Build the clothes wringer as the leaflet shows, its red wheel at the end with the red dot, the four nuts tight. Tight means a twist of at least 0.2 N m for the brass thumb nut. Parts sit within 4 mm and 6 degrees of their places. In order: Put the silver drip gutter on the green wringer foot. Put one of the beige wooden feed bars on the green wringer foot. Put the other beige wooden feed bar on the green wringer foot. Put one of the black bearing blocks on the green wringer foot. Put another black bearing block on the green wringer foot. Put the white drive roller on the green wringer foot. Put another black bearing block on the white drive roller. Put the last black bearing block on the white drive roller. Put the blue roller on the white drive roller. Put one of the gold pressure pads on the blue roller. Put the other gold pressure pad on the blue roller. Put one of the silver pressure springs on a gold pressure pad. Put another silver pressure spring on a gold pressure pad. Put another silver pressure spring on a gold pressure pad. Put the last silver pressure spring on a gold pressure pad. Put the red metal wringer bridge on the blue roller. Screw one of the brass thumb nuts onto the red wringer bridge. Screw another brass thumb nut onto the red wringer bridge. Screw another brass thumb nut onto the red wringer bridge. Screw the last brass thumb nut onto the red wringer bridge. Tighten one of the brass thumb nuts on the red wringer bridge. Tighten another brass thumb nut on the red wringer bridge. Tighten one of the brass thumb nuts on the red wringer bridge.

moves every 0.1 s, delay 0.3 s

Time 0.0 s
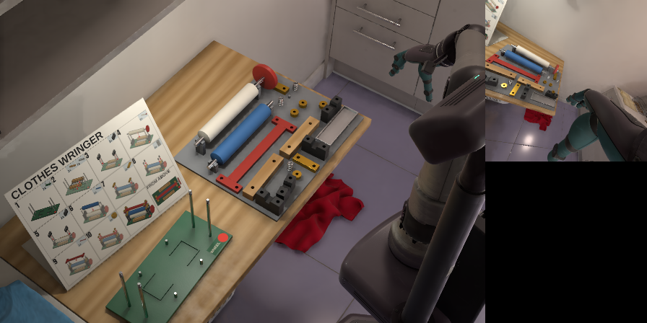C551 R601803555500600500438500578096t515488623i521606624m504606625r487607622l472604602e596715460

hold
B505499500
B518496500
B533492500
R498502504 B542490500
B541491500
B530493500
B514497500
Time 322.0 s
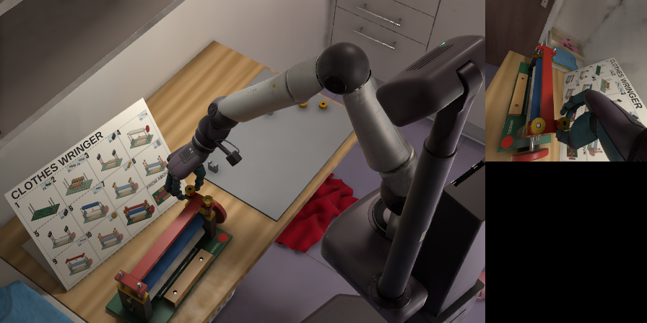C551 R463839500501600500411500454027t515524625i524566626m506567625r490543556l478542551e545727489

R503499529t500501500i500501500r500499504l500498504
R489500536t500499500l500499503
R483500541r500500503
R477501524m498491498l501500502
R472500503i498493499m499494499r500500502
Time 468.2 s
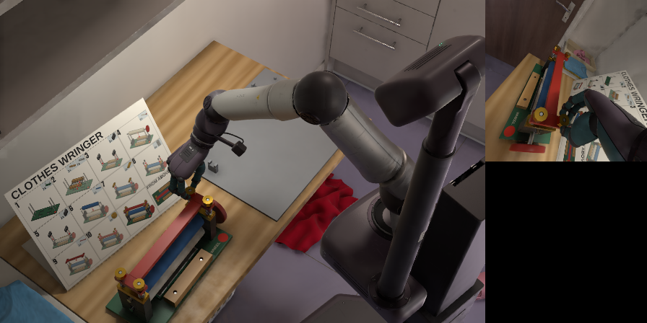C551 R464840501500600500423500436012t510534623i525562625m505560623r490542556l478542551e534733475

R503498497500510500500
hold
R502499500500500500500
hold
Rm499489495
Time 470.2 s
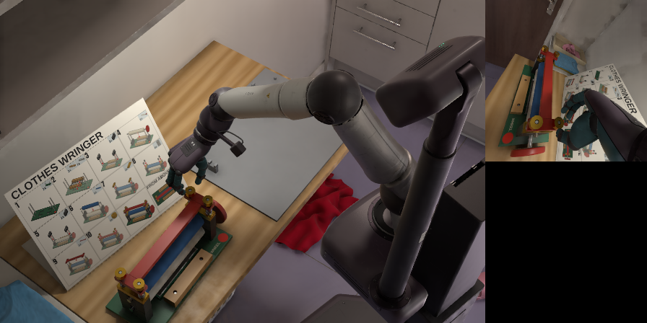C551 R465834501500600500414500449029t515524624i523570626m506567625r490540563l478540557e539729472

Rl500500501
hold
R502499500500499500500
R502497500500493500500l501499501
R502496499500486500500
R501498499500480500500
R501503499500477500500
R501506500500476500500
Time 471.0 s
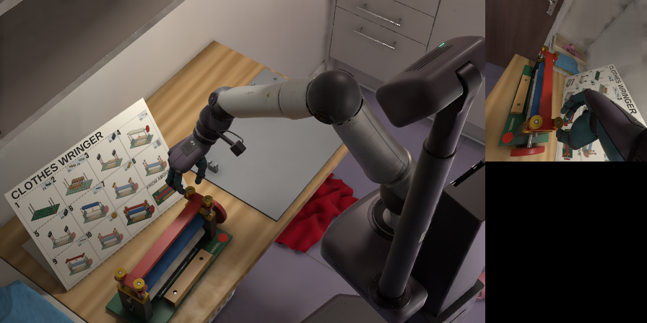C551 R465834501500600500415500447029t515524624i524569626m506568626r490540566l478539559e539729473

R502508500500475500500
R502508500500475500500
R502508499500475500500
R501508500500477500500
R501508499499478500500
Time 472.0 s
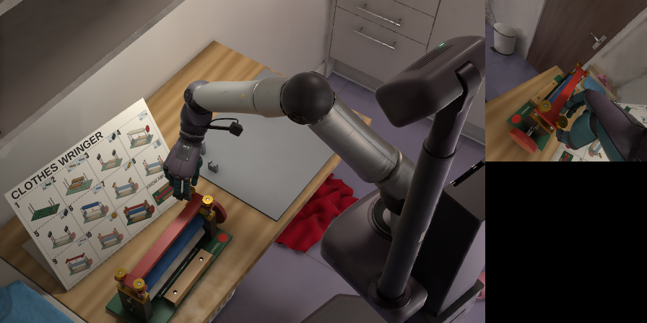C551 R465838501500600500462500407029t515524624i524569626m506568626r490540566l479539560e528738481

hold
hold
hold
hold
Rt500508500i500492500m500492500
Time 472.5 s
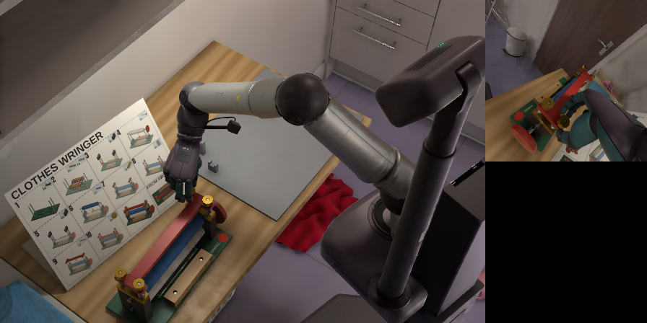C551 R465840501500600500470500405029t515524624i524569626m506568626r490540566l479539560e526740481

R501500500500501500500t501505499i500497499m500497499
R502500500t502519494i499490497m500491496r500500498l500501498
Rt500503499i500498499m500497499r500499500l500501500
R502499500500501500500t501517495i499490498m500490497r500500499l500500499
Rt503531487i497483495m499483493r500500497l500500498
Rt505539480i497479492m499479490
Rr500500497l501501497
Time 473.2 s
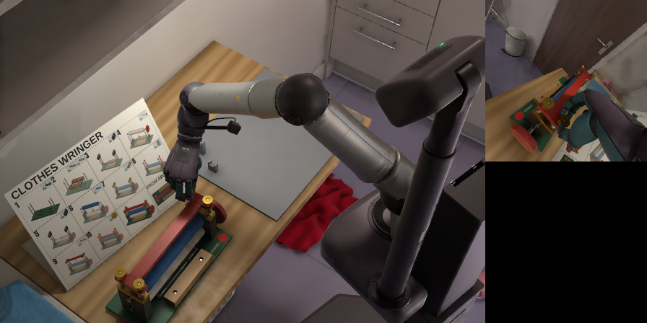C551 R465840501500600500469500405018t515531623i524564625m506564624r490540565l479539559e526740481

R501499500500501500500t506538480r500500497
R501499499500506500500t505538481i495481492l501501498
R501499499500511500500r500500497l500500498
R502499499500515500500
R501499499500516500500r500501497l500500498
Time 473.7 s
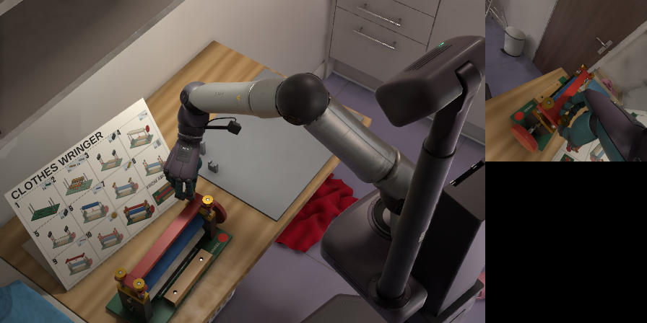C551 R465840501500600500468500405013t515533623i526561625m504562625r490540561l479540555e526740481

R501499499500516501500
R500499500500515501500
R500499500501515500500t510538481m501480490r500501499l500501499
R500499500501515500500
R500499500501515500500
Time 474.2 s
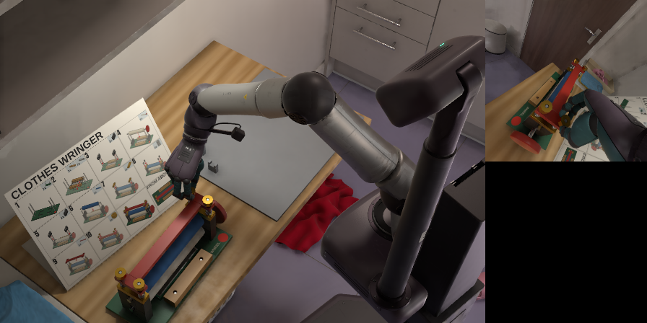C551 R465840501500600499450500413013t511532623i525560625m504562625r490541557l479541552e528737480

R500499500500514500500t513538480r499501499
R500499500500512501500
R500499501500509501500
R500499501500507500500t516538480m499478489r500501500l500500499
R500499501500506500500
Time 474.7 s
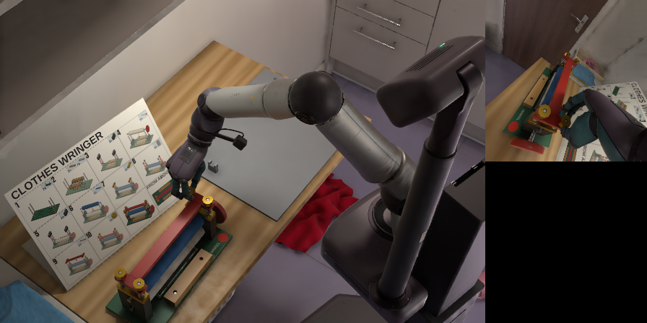C551 R465840501500600500434500425013t508533623i525559624m506563625r490542556l478542552e531735477

R500499501501506500500t518538480
R501499500501506500500
R501499500501506500500t519539479i494482492m495477488
R501499500500505500500
R500499501500505500500
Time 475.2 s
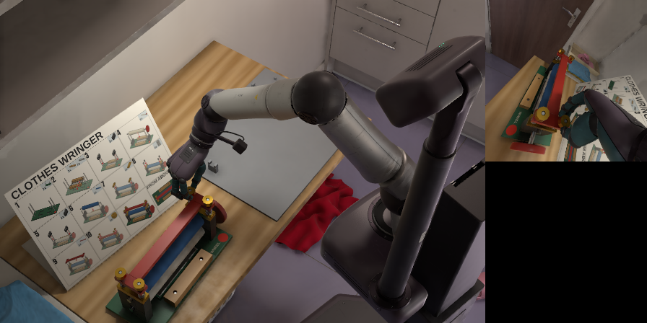C551 R465840501500600500428500431014t508532623i526559624m510564625r490543556l478542551e533733477

R501499500500505500500t519539479i497478491m504485493
R502499498500506500500i497476490m504492497
R503499498500506500500i496475489m503491496
R503499496500505500500i494474488m501489494
R503499497500505500500
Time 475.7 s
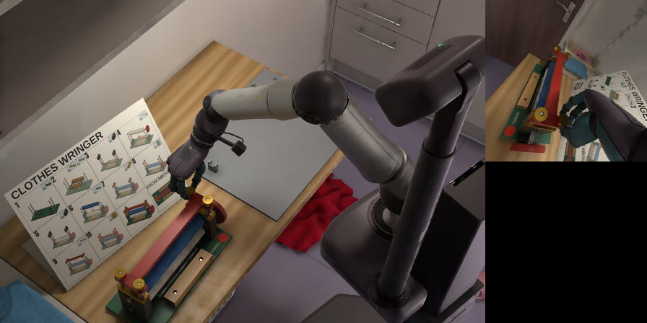C551 R464840502500600500423500436011t512534623i525563626m504556623r490543556l478542551e534733476

R504499496500505500500
R505499495500505500500t515536480i490475487
R502499499500500500500t515535482i489475488m499490495
Rt516534482i491475488m499491495
Ri496477490
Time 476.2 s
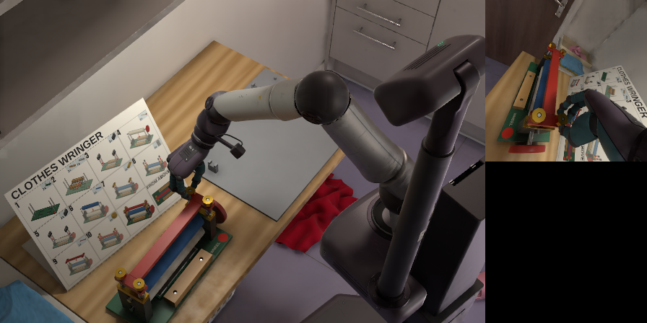C551 R464840502499600501419500442010t513534623i531561625m506557623r490543556l478542551e535732475

Ri498475490m500492496
Rt513533483m500498500
Ri497473488m500503502
R503499496t512532485i497474490
R503495496t506516494i500487496m500501500
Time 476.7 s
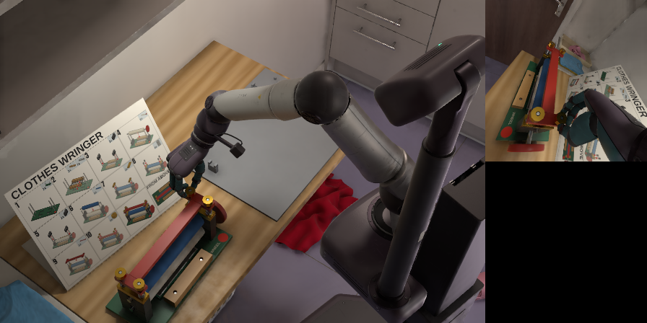C551 R464840503499600501419500441008t517534623i523565626m506550620r490543556l478542551e534732475

R503490496t500499500i501500500m500499499
R503485496t500497500i501502500m500501499
R503481496t501496500i501504500m500503500
R502483497t501493500i501506499m501512502r500499502l500499502
R501489499t499493501i501503500m501513504r500497504l500499503
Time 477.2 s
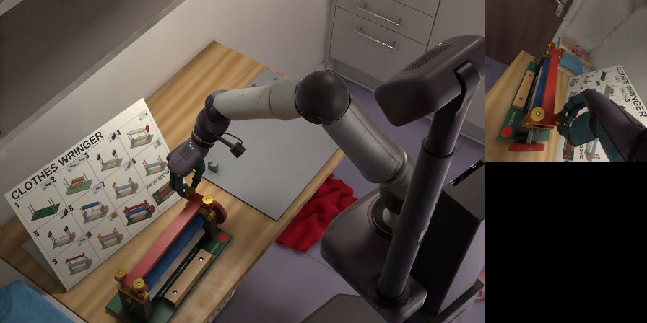C551 R464840503499600501419500441010t516534623i522567626m506552621r490543556l478542551e535732475

Ri501499500m501511504r500498506l501498506
R501497501m500506503r500500504l501500504
Rm500503501r500500503l501500502
Rt499500500m500502500r500500502l500500502
Ri500499500r500500502
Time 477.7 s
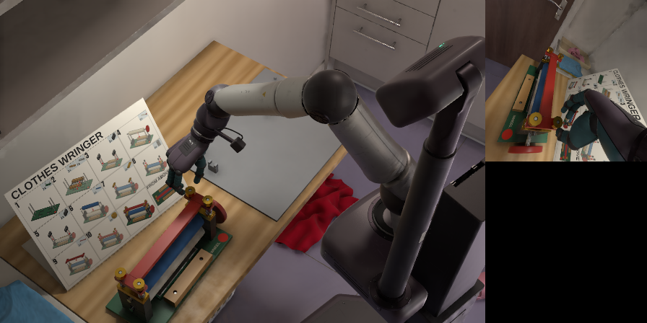C551 R464834502500600500419500441028t516525624i524571626m507566625r490540561l478540555e538730474

Rr500500502
Rr500500502l500500501
Rl501500501
R502499499500499500500
R502497498500494500500
R503495498500488500500l500499501
R503498497500483500500
R503502497500480500500
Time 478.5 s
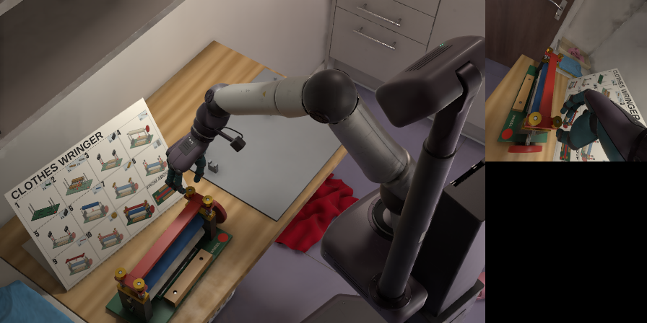C551 R464834502500600500420500441029t515525624i524569626m507568625r490541566l479540559e538730474

R502506497500479500500
R502508498499478500500
R502509499499478500500
R502509500499478500500
R501508500500480500500
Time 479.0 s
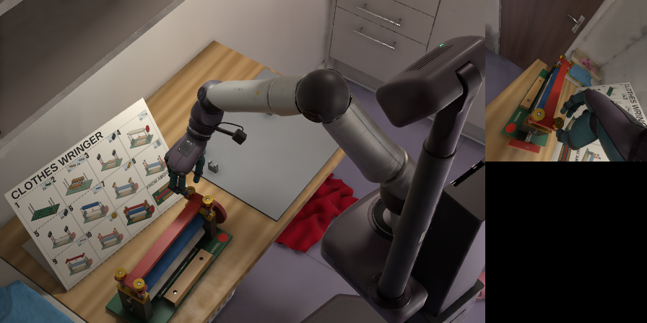C551 R465834501500600501436500423029t515525624i524569626m507568625r490541566l478539560e535732476

R501507500500482500500
R501507500500485500500
R501506500500489500500
R502504500500493500500
R502503500
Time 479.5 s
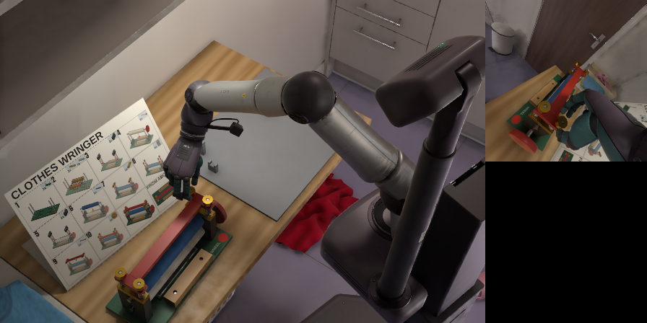C551 R465838501500600500460500408029t515525624i524569626m507568625r490541566l478539560e529737480

hold
hold
R501500500
hold
hold
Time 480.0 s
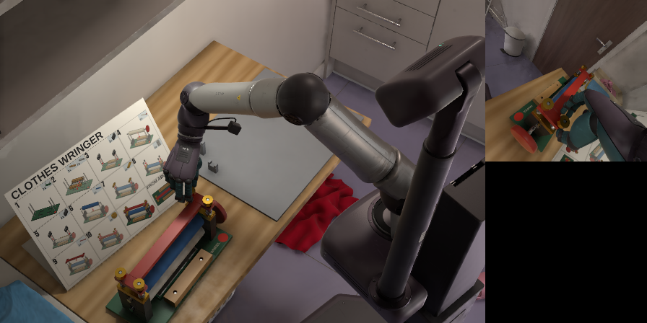C551 R465840501500600500468500405029t515525624i524569626m507568625r490541566l478539560e526739481

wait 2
Rt500507500i500491499m500493500
R502499500t500504499i500496499m500498499
R502499501t502518495i499490497m499492497r500500498l501501498
Rt501505499i499497499m500497499r500499500l501500500
Rt502520494i498490497m499490497r500500498l500500498
Rt504533486i497482494m499483493r500500497l500500497
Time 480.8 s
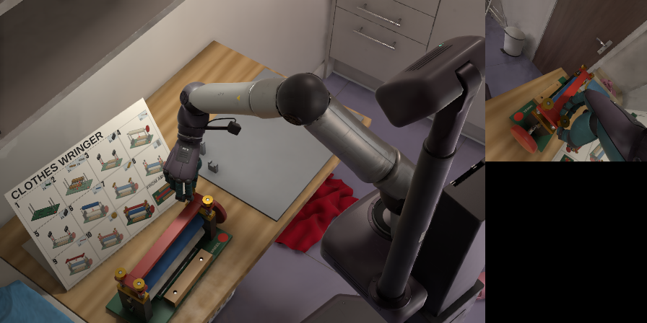C551 R465840501500600500468500405021t515528624i524564625m507565625r490541566l478539560e526740481

Rt505538481i497479492m499481491
Rt505538481i497479492m500481491r500500497l501501497
R501499500500501500500r500500497
R502499499500506500500l501501498
R502499499500511500500r500501497l500500498
R502499499500515500500
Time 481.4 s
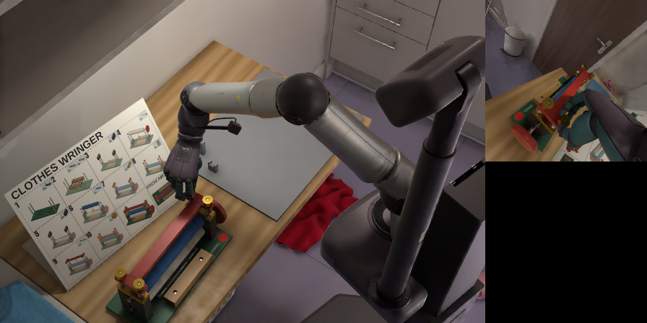C551 R465840501500600500468500405015t515532623i525562625m506563624r490540562l479539555e526740482

R502499499500516500500r500501498l500501498
R502499500500516500500t505534483i495482493m498482492r500501498
R502499500500515500500t506531486i495485494m498484493
R501499500500515500500t507527489i496487495m498486494r499501499l500501499
R500499500501515500500t509531487i497485494m499483493r499501499
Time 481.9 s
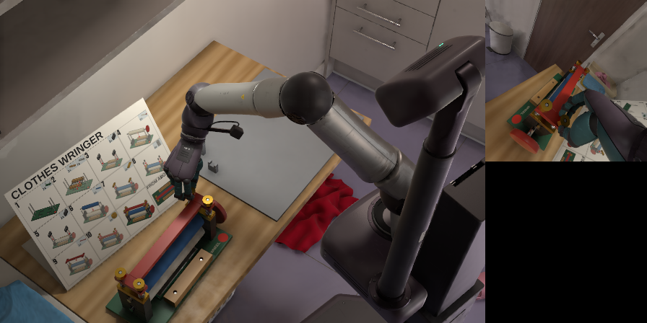C551 R465840501500600500455500411015t513532624i526561625m507563624r490541558l479540552e528738480

R500499500501515500500t511535484i497483493m499481492
R500499500501515500500t512538481i496481492m499479490
R500499500500515501500t513538480
R500499501500515501500t514538480
R501499501500515500500t515538480m496479489
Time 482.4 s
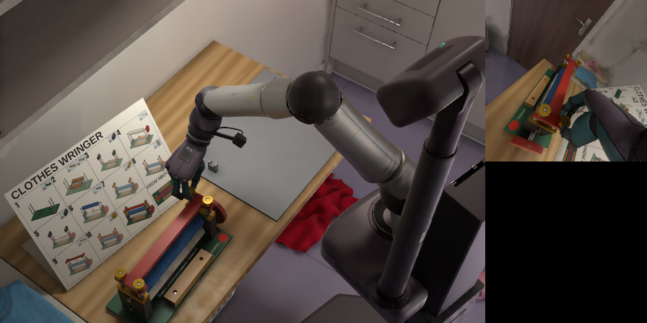C551 R465840501501600500438500422014t510532623i525560625m507564625r490543556l478542551e531735478

R501499501500515500500
R501499501501515500500t518538480m496478489
R500498501501515500500
R500498501501515500500t520538480
R502499500500515500500t521539479m493478488
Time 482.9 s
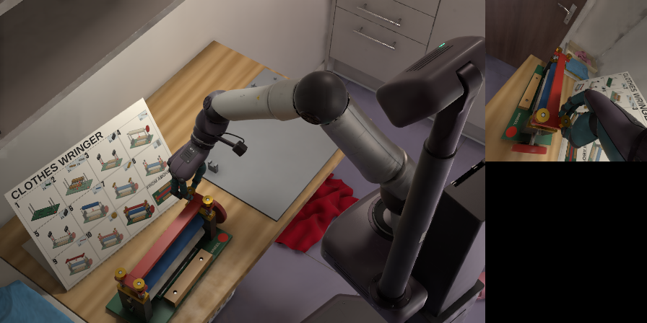C551 R465840500500600499424500435013t507533623i526558624m508564625r490543556l478542551e534733476

R502499500500515500500
R502499500500514500500t522539479i494482492m493477488
hold
R502498500501506500500
hold
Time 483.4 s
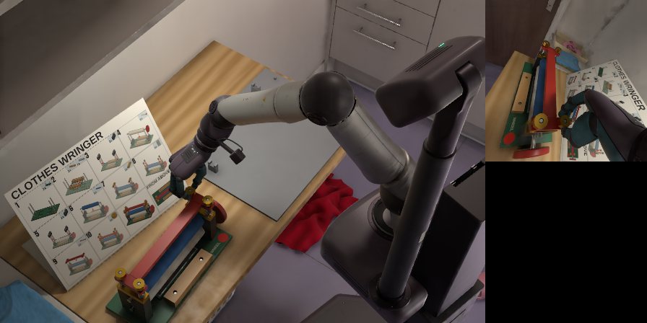C551 R465840501500600500412500452013t507533623i526559624m512563625r490543556l478542551e537731473

Rt524539479i496481491m493476487
hold
Rt522539480i496482492
Rt513519494i498491497m497488495
Rt500499500i500501500m501500500
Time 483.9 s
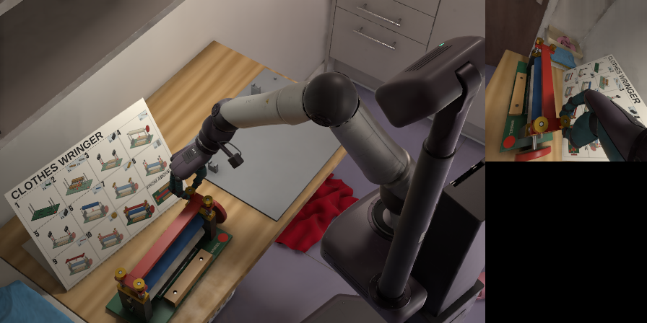C551 R465840500500600500409500458013t505533623i524559625m511563625r490543556l478542551e538730472

Rt500497500i500503500m502502500
Rt501496500i500504500m502504500
R501499500500501500500t505492501i500507500m500506500r500499502l500499502
R501500500t507493501i499507500m498506499r500499504l500499503
Rt507496501i498507500m496501500r501497505l501498506
Rt505500501i499502500m496498500r500499506l500499504
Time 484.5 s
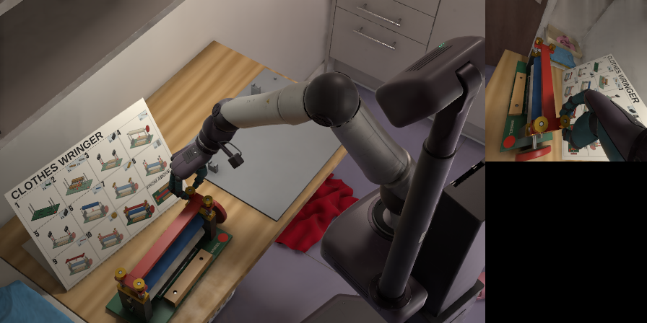C551 R465840501500600500409500459020t505530622i525563625m512567625r490543556l478542551e538730472

Rt503501501l500500503
Ri500498500r500501503l500500502
R502491500t501500500r500500502
R502480499t501500500r500500502
R508465498l501500501
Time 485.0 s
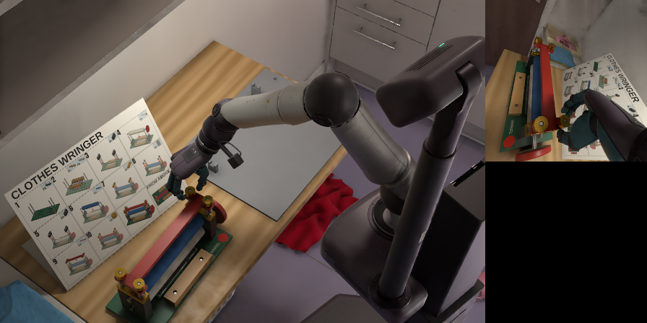C551 R465840501500600500408500460030t513524624i524570625m507569625r490540563l478540557e538730472

R517455496r500500501
R531453493l500499501
R545459490l500499501
R556470488
R562480486
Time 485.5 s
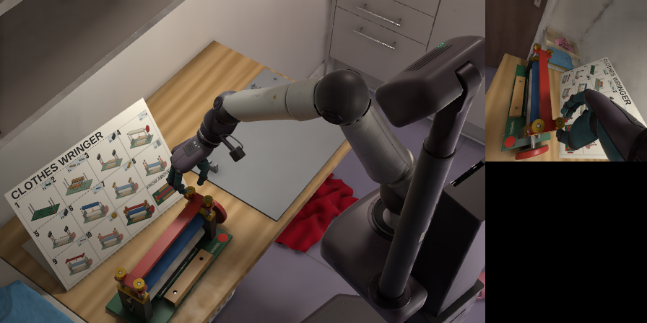C551 R466833500500600500408500460029t515525624i523569625m507569625r490540566l479540559e544726470

R562487487
R557492487
R548494489
R537496491
R525497495
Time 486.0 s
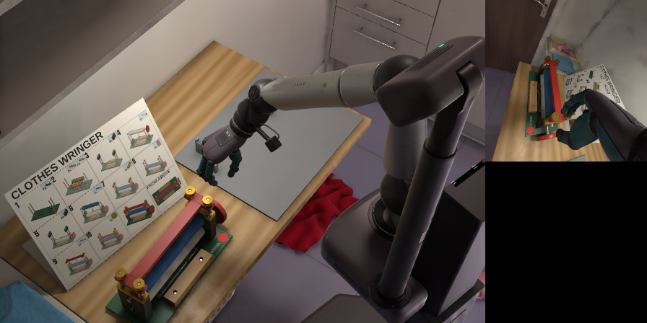C551 R487819496500600500408500460029t515525624i523569625m507569625r490540566l479539560e571716470

hold
hold
hold
hold
hold
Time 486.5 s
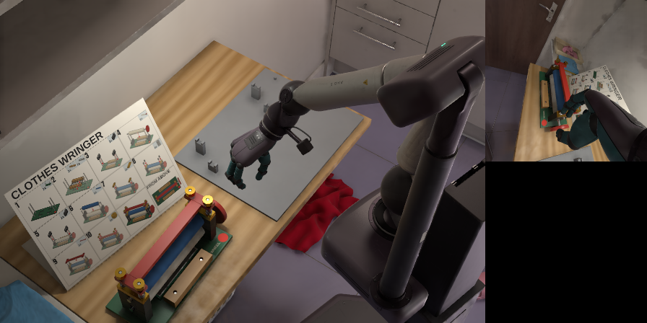C551 R501817492500600500408500460029t515525624i523569625m507569625r490540566l479539560e589715474

hold
hold
R501499501
hold
hold
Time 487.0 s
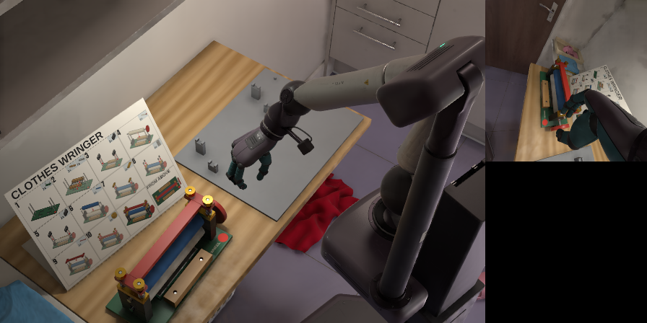C551 R501818492500600500408500460029t515525624i523569625m507569625r490540566l479539560e589715474

hold
hold
hold
hold
hold
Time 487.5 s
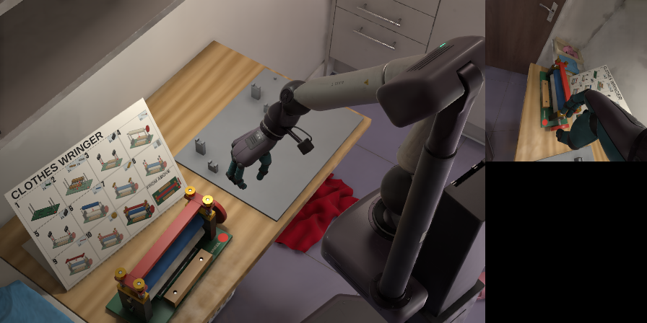C551 R501817492500600500408500460029t515525624i523569625m507569625r490540566l479539560e589715474

done
